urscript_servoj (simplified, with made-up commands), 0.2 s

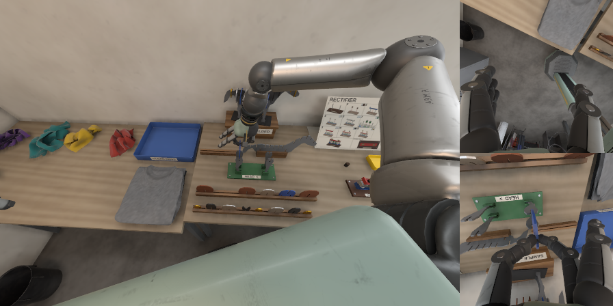R joints 104 43 -110 110 -69 1 86, 529 -186 238, 13 9 -99, 31 94 13, 0, tips 0 -7 144, 23 88 141, 0 8 146, -23 88 141. L joints 14 135 -4 125 -72 42 -146, 340 446 460, 0 0 -100, 0 -100 0, 126, tips 0 76 145, 23 -74 147, 0 -74 147, -23 -74 147. Torso joints 886. Base. Head -16 53. Camera 125 -20 754, 57 -17 -80, -28 -96 0
right: servoj([1.8105, 0.7476, -1.9151, 1.9266, -1.2035, 0.0151, 1.4966])
right: rq_move(255)
right: set_thumb([0.000, -0.007, 0.144])
right: set_index([0.023, 0.088, 0.141])
right: set_middle([0.000, 0.008, 0.146])
right: set_ring([-0.023, 0.088, 0.141])
left: servoj([0.2504, 2.3550, -0.0757, 2.1776, -1.2533, 0.7393, -2.5449])
left: rq_move(0)
left: set_thumb([0.000, 0.076, 0.145])
left: set_index([0.023, -0.074, 0.147])
left: set_middle([0.000, -0.074, 0.147])
left: set_ring([-0.023, -0.074, 0.147])
set_torso([0.886])
set_base([0.000, 0.000, 0.0000])
set_head([-0.2814, 0.9307])

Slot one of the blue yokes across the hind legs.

right: servoj([1.8003, 0.7483, -1.9183, 1.9241, -1.1967, 0.0059, 1.4920])
right: set_thumb([0.000, 0.005, 0.138])
right: set_index([0.023, 0.088, 0.140])
right: set_middle([0.000, -0.013, 0.135])
right: set_ring([-0.023, 0.088, 0.140])
set_base([0.000, 0.000, 0.0002])
set_head([-0.2788, 0.9303])
